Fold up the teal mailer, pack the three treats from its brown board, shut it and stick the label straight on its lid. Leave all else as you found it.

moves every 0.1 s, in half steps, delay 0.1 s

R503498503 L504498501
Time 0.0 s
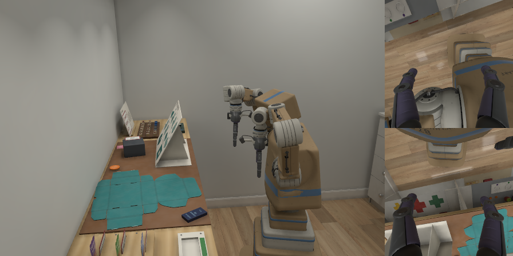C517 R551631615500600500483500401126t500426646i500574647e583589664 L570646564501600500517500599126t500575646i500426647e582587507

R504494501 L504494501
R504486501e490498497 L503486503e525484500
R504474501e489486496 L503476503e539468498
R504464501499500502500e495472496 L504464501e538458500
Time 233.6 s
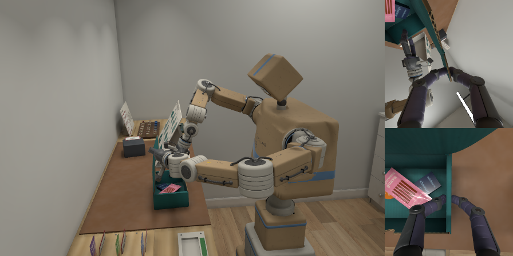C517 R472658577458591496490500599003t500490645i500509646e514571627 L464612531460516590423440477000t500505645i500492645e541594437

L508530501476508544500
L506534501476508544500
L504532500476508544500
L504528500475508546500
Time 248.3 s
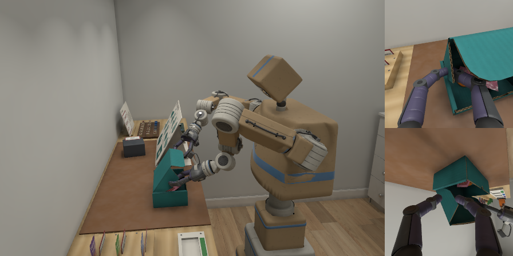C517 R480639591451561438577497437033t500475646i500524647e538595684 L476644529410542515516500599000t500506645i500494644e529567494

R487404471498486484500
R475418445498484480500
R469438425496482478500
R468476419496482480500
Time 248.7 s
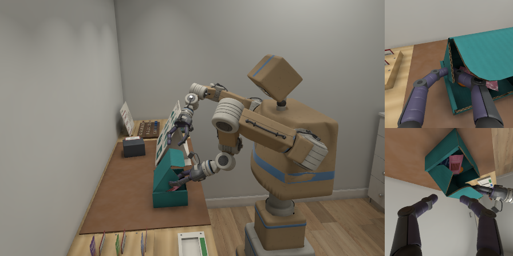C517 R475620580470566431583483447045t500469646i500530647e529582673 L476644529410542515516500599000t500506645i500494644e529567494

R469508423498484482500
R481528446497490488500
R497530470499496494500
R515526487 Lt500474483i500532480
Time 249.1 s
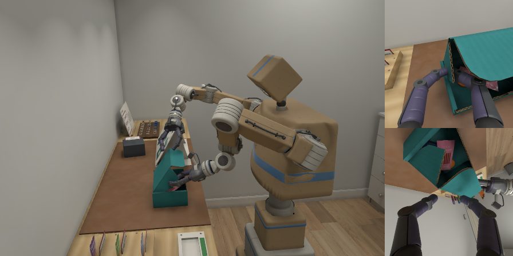C517 R471625568483567428585473455045t500469646i500530647e520583661 L476644529410542515516500599000t500506645i500494644e529567494

R524520496
R520510500500500502500
hold
hold
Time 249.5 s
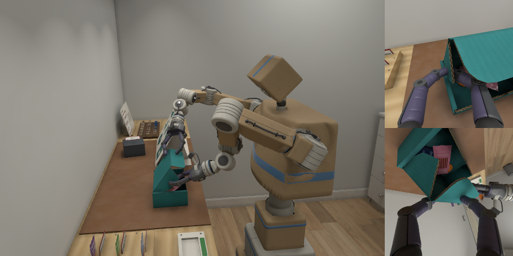C517 R474628568483567428585474455045t500469646i500530647e520585663 L476644529410542515516500599000t500506645i500494644e529567494

hold
L506502503500504498500t500486493i500517492
L508502505500508498500t500499500i500501500
R502498498 L522506504499512494500t500502500i500498500
L538508502497514490500t500504500i500497500e506488462
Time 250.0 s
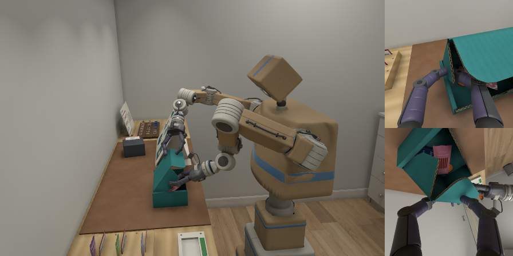C517 R474628568483567428585474455045t500469646i500531647e520585663 L477644530411542517519500598000t500507645i500492645e529567492

L548508499497514490500t500509500i500494500e506486460
L549508495497516488500t500509500i500492500e506492440
L534504481497520488500t500506501i500493501e510510372
L519496468495524489500i500497501e526536316
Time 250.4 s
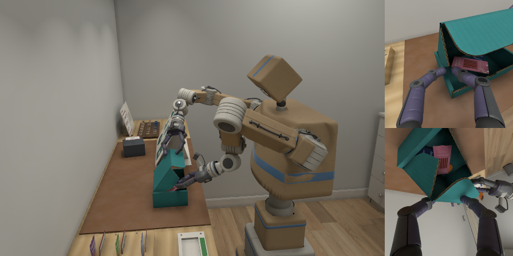C517 R474628568483567428585474455046t500469646i500531647e521585663 L485647529417549525530500596013t500515645i500485645e530564484

L512490461497526490500e544552311
R506502499502498504500 L510484459497530490500t500501500e564552335
R518508504503492512500 L511476449493536487500e585552347
R526516504504486518500 L512466435492534483500e596522383
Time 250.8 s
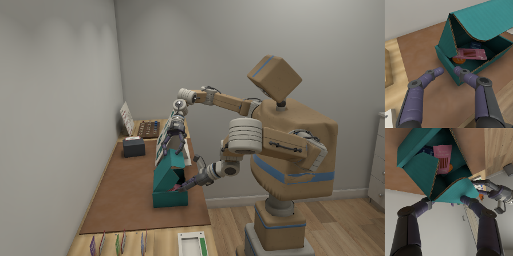C517 R474628568482567428586475455046t500469646i500531647e521585663 L488646522427557538547501588019t500518646i500482646e538572448

R526520504506484521500 L512448421490520481500
R525522506506486523500 L509444431490506483500
R524522506506488523500e507504511 L505468464493500489500
R520520506506490521500t500502500 L501488488
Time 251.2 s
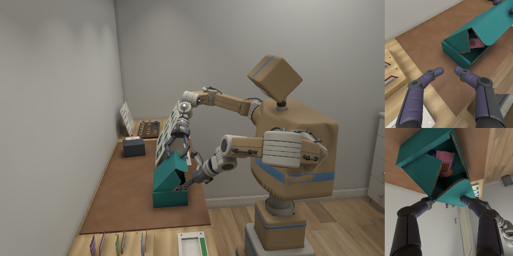C517 R479632569479567429593490464046t500468646i500531647e523587666 L490637507441568544560500580020t500519646i500482646e557571430

hold
hold
hold
R504504502507496513500t500507498i500491498 L498498478509476489500t500503500i500497500
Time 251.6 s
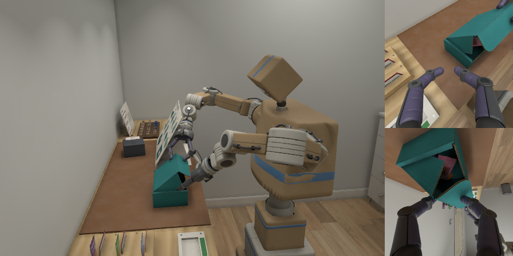C517 R481635569476567429595500468046t500468646i500531647e523587668 L490636506442569543560500580020t500519646i500482646e558570430

R504508504511490527500t500518495i500475492 L496502453516454475500
R504508504513488533500t500513496i500480494 L495504443521446474500
R502508504513490533500t500507499i500491499 L496504441520442476500
R500508504515492534500t500501501i500499501 L493502443520442478500
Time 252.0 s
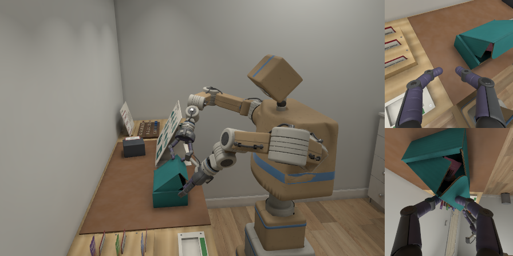C517 R481636570468567433595521476022t500479643i500517643e524587668 L489637496441574533529481594025t500521646i500480646e560569429

R497508506517494534500 L493502445520442478500
R495508506517496534500 L495504443520442480500
R496506504517496534500i500498500 L495504443520440484500
R500506502517496534500t500503500i500496500 L495502443519440488500
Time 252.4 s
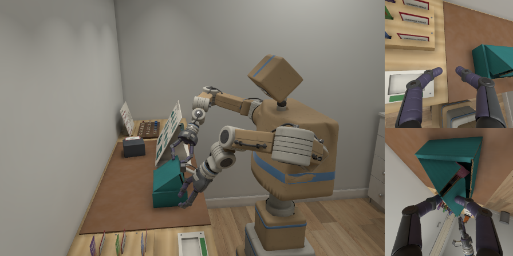C517 R480638571455565439587546484024t500478645i500519644e523586667 L487639483442579519483465592026t500522646i500479646e561569428

R504508502519496532500 L495502443519438488500
R506514503521494530500e488494479 L495504445519438490500
R508518505519492530500t500503499e490500483 L493504445519438492500
R512522505516492526500 L493504443518436496500
